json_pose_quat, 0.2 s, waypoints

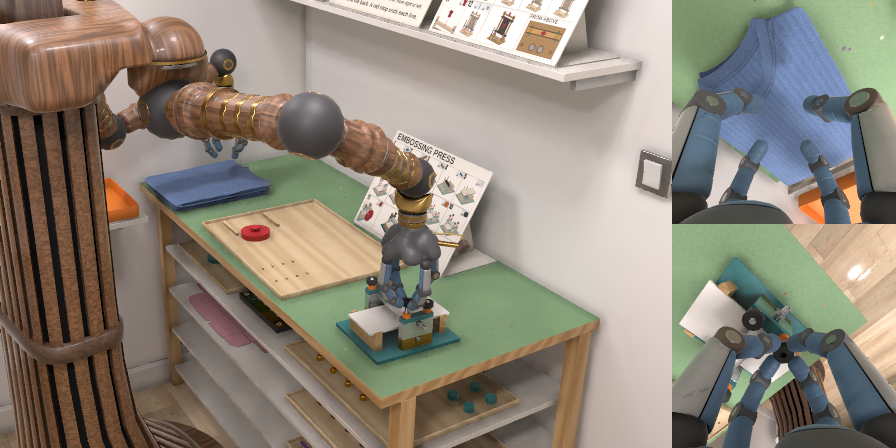R 446 -572 135, 0 1 -100, -98 17 0, 21, tips 0 -19 177, 18 0 177, 0 21 175, -21 1 178. L 665 507 137, 0 0 -100, 0 -100 0, 70, tips 0 45 179, 45 0 179, 0 -45 179, -45 0 179. Base. Camera -705 -1751 1030, 57 71 -40, 78 -62 1
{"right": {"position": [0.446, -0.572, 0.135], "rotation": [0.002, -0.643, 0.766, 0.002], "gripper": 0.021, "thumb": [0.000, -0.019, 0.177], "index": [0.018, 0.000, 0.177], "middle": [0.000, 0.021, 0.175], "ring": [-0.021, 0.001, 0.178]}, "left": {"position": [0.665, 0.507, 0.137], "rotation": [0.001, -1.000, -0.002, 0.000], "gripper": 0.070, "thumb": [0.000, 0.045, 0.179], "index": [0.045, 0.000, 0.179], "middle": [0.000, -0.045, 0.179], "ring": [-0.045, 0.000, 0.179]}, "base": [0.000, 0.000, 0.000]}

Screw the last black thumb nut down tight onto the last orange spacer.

{"right": {"position": [0.447, -0.572, 0.129], "rotation": [0.002, -0.643, 0.766, 0.001], "gripper": 0.006, "thumb": [0.000, -0.015, 0.175], "index": [0.007, -0.001, 0.171], "middle": [0.000, 0.017, 0.173], "ring": [-0.010, 0.000, 0.172]}}
